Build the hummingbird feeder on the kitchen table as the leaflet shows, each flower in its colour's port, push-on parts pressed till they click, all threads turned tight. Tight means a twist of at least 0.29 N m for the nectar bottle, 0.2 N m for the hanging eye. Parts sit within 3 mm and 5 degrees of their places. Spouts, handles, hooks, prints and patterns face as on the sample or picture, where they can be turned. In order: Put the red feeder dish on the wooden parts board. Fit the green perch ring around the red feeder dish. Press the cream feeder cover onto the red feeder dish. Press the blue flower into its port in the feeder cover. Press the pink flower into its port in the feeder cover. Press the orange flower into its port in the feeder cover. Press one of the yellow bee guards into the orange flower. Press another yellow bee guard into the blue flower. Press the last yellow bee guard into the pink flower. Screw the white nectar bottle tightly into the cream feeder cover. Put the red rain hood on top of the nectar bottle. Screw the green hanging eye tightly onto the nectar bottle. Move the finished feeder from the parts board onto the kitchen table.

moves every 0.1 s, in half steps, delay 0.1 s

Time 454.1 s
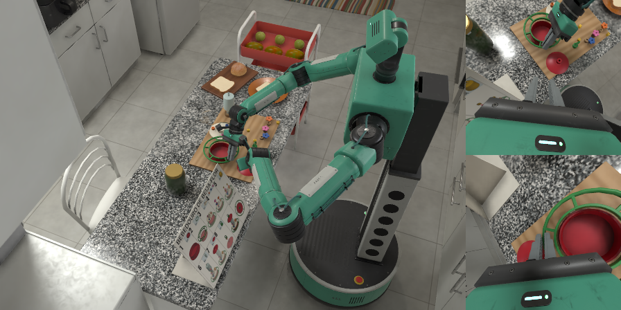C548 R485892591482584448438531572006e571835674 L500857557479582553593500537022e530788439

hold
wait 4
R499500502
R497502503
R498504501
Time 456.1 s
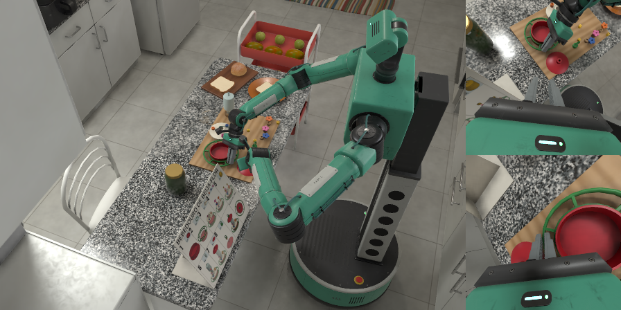C548 R484898592482584448438531572006e571837672 L500857557479582553593500537022e530788439

R502498501500500500510
R502498501500500500507
R502494501
R501478502
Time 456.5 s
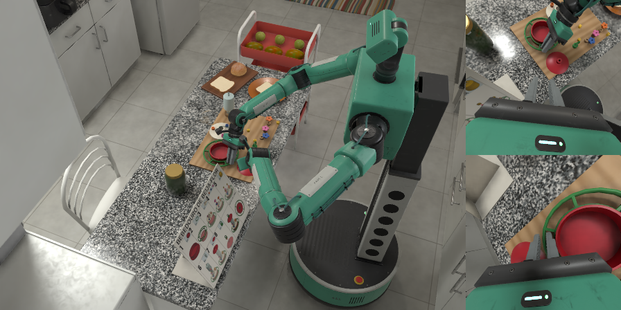C548 R484898592482584448438531572013e571837672 L500857557479582553593500537022e530788439

R500458506500502500500
R495446526504512501500
R488446551508524500500
R482464582514540502500
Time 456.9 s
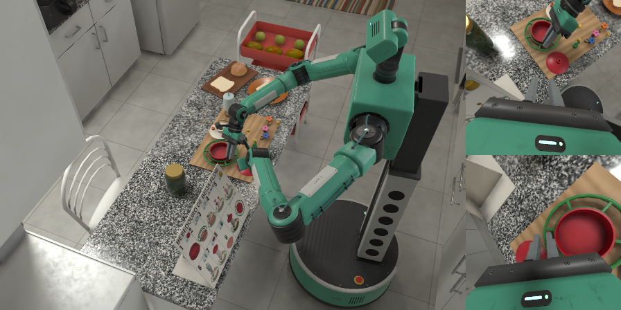C548 R483889597478585453444529578013e571833678 L500857557479582553593500537022e530788439

R475486607518552503500
R474496619520558503500
R475496622520558503500
R475496622522558504500
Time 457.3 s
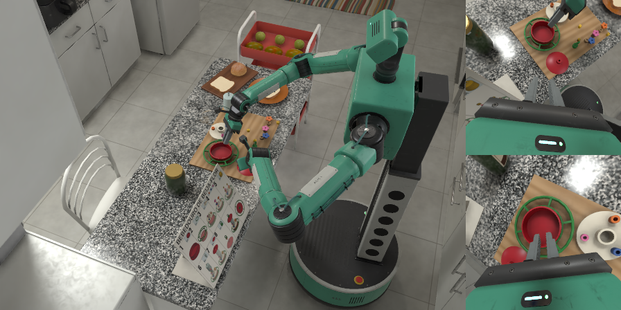C548 R477887621462590478480515597013e575829686 L500857557479582553593500537022e530788439

R476496618522556504500
R479496606517550505500
R485498587515542504500
R493512558510528501500
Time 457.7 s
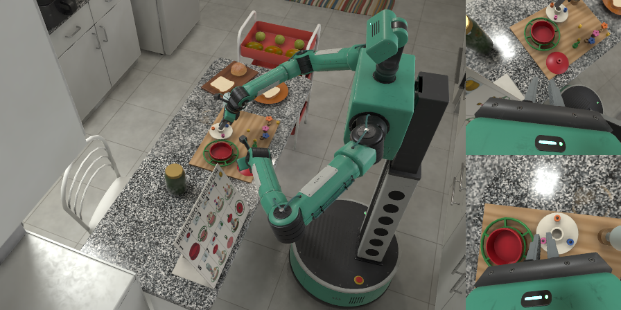C548 R473887641456590502512504599013e577828688 L500857557479582553593500537022e530788439

R497522526506514502500
R500518508
R502506501
hold
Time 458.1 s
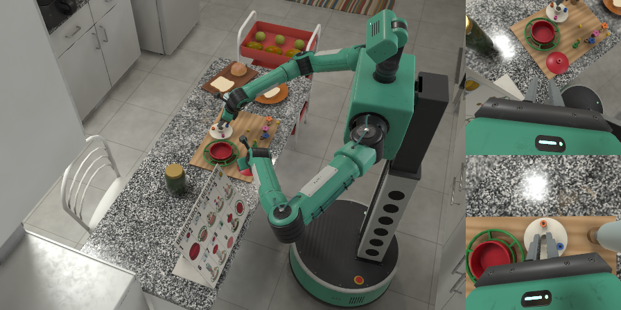C548 R471890647456589510522500598013e577829688 L500857557479582553593500537022e530788439

hold
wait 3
R502498501500500500531
hold
hold
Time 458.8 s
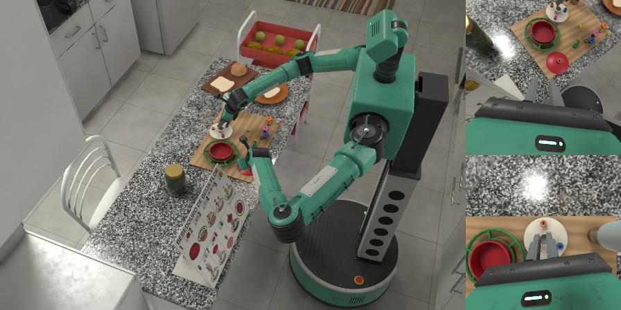C548 R472890647456589510522500598028e577829688 L500857557479582553593500537022e530788439

hold
R504506501
R504524501
R504536501
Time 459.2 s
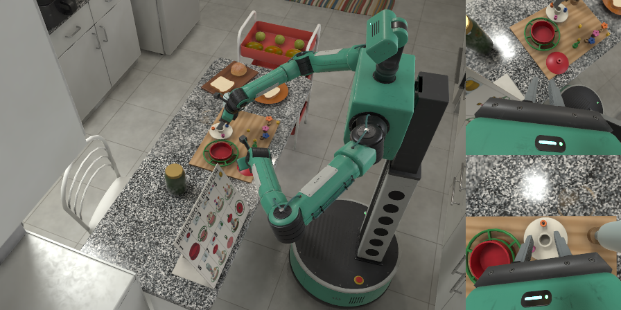C548 R472891647456589510522500598044e577830687 L500857557479582553593500537022e530788439

R504536501
R504524501500500500500
hold
hold
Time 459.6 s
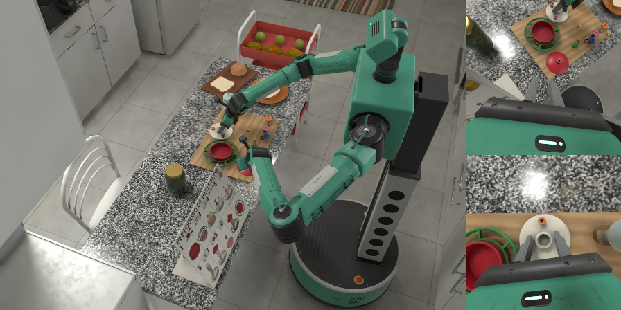C548 R472898647456589510522500598044e577832686 L500857557479582553593500537022e530788439

hold
R502498501500500500484
hold
hold
hold
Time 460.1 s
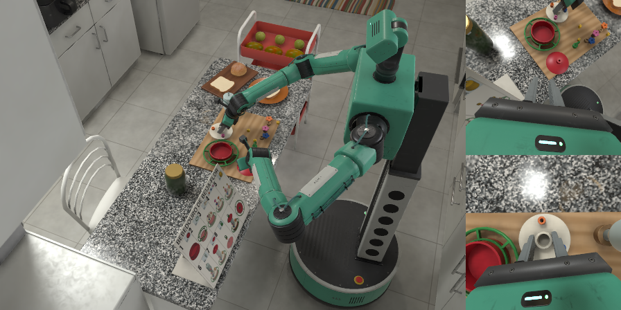C548 R472898647457589510522500598034e577832685 L500857557479582553593500537022e530788439

hold
R502498501500500500493
R502486501
R502466501500500500504
R501448496500492500500
R501442488500478500500
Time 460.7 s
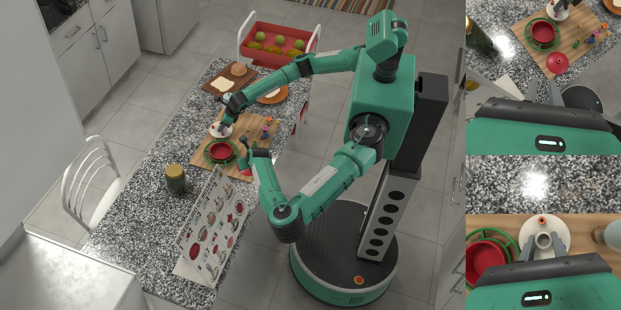C548 R472892647456590509520499598034e577830687 L500857557479582553593500537022e530788439

R500450475498460499500
R501472465498446499500
R500486463500438500500
R502492461500434500500
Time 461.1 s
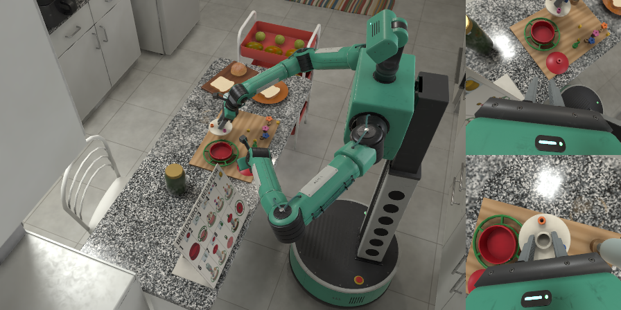C548 R472886640456590493484500599034e576825691 L500857557479582553593500537022e530788439

R502490461500434500500
R504490462500436500500
R505492460500436500500
R506490462500434500500
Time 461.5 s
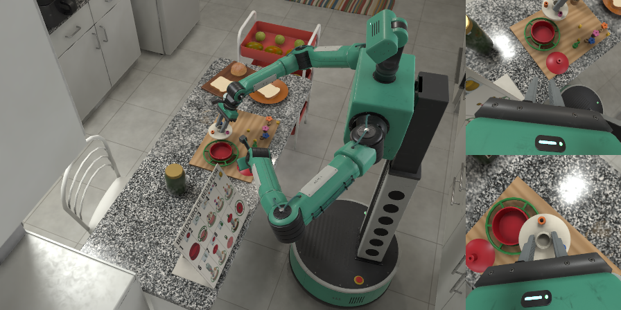C548 R472884632464590474440500580034e574822690 L500857557479582553593500537022e530788439

R506490464500434500500
R507490465500434500500
R507490465500436500500
R507490465500436500500
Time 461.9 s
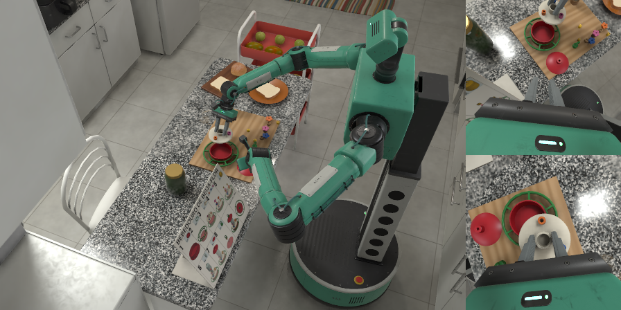C548 R473883624481590460410500543034e568820685 L500857557479582553593500537022e530788439

R509496467500440500500
R507502473500446500500
R505514483500462500500
R504528493500482500500
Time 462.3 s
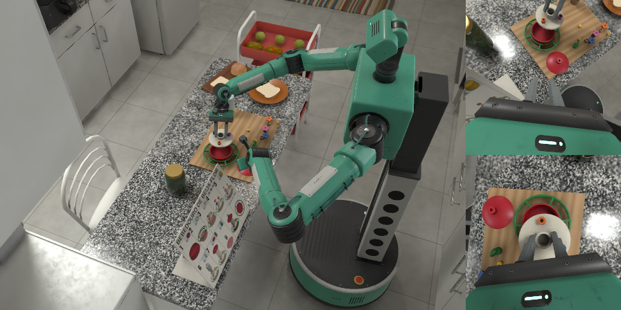C548 R474884618497589455400500507034e562819677 L500857557479582553593500537022e530788439

R504528499
R504514501
hold
hold
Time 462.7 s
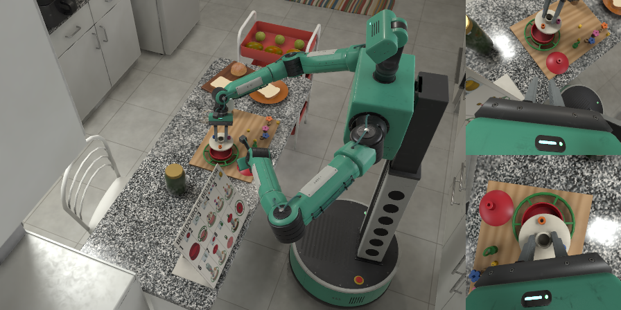C548 R474888618498589455400500505034e561821675 L500857557479582553593500537022e530788439

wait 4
R501498482500498500490
R500500463
R500500452
R501500457
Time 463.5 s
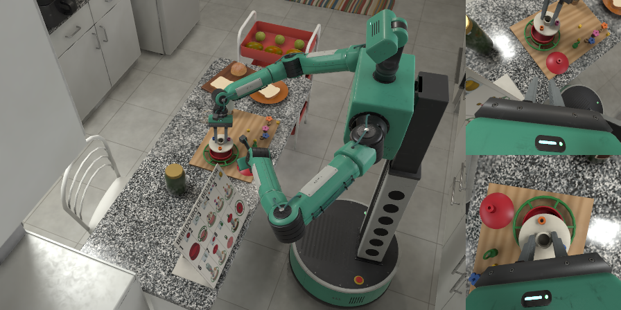C548 R474888614499589455400500504034e560821673 L500857557479582553593500537022e530788439

R503502474
R502506492
R501508502
R502508501
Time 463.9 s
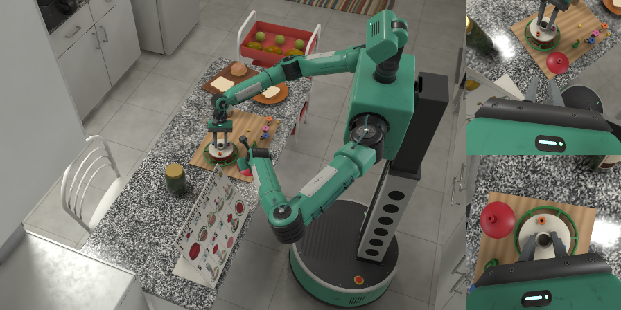C548 R474889608499590455400500504034e559822670 L500857557479582553593500537022e530788439

R502508501
R504512501
R504516501
R503518503
